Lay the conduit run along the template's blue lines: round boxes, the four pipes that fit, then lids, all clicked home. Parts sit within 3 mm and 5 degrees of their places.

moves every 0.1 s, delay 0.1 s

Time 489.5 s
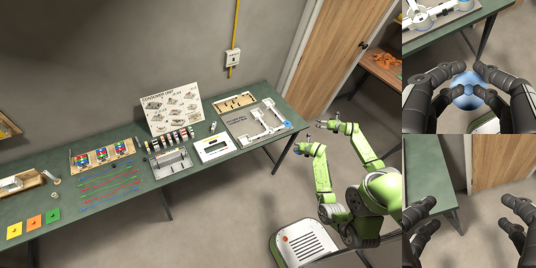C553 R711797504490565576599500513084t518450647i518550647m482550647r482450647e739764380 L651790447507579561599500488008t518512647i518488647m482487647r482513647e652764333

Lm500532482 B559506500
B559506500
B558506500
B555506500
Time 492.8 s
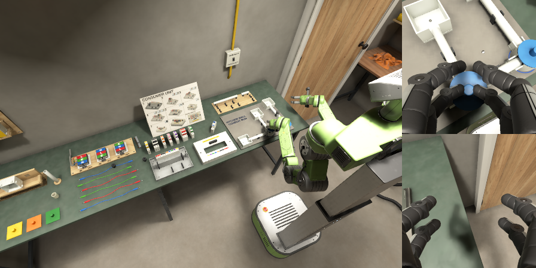C553 R682797559490565576599500513084t518450647i518550647m482550647r482450647e709764438 L622802499506579561599500490008t518512647i518488647m482488647r482513647e623767385

L500509499
L499511499
L499511499
L500509500
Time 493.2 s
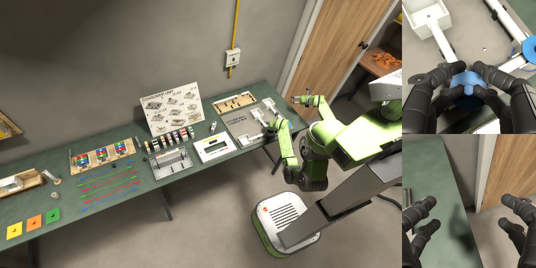C553 R682797559490565576599500513084t518450647i518550647m482550647r482450647e709764438 L622806499506579561599500490008t518512647i518488647m482488647r482513647e623768385

L501508500
L501508500
L501510501
L501514502
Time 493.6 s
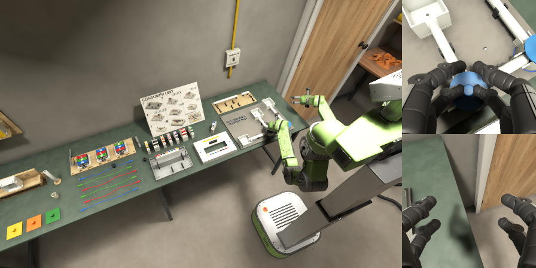C553 R682797559490564576599500513084t518450647i518550647m482550647r482450647e709764438 L622807499506578562599500490008t518512647i518488647m482488646r482512646e623768385

L501517503
Lr500468483
Lm500533483
Lr500468484
